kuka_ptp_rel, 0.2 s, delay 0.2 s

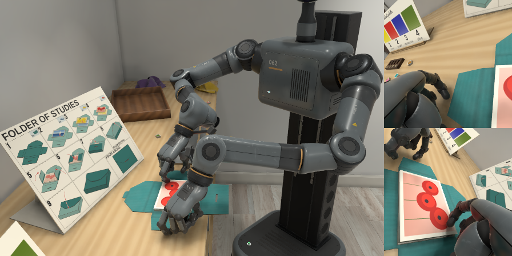R joints 47 54 -64 117 29 -74 74, 569 -98 16, 0 0 -100, 100 4 0, 35, tips 17 11 112, 27 81 113, 6 44 75, -12 33 68. L joints 50 29 -45 80 32 -75 46, 693 104 9, -11 1 -99, -99 2 11, 35, tips 17 -11 113, 27 -81 114, 6 -44 75, -12 -33 67. Torso joints 569. Base. Camera 1092 640 585, -58 -71 -40, -77 64 -3

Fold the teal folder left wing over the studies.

R: GRIP(35.1)
L: PTP_REL {A1 -0.22, A2 -0.11, A3 -0.11, A4 0.91, A5 -0.36, A6 -0.61, A7 0.62}
L: GRIP(34.9)
SET_base({forward 0.0, left 0.0, turn_left 0.05})
